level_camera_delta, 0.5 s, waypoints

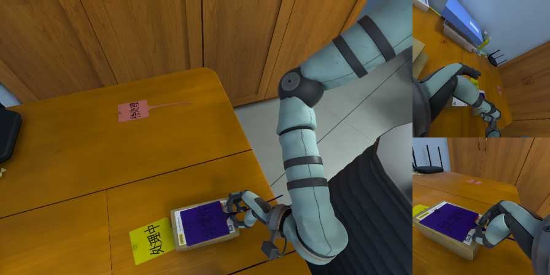R 53 554 137, -60 79 -13, -26 -4 97, 1, tips 15 28 90, 15 47 92, 6 37 56. L 83 334 -128, -15 -1 99, 90 -41 13, 81, tips 13 10 103, 18 -89 104, 3 -89 105. Camera 605, 0 84 54, 100 0 0

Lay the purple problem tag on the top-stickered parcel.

R501476501500500500525t498484501i498520499m500500504 L500500500500500500500
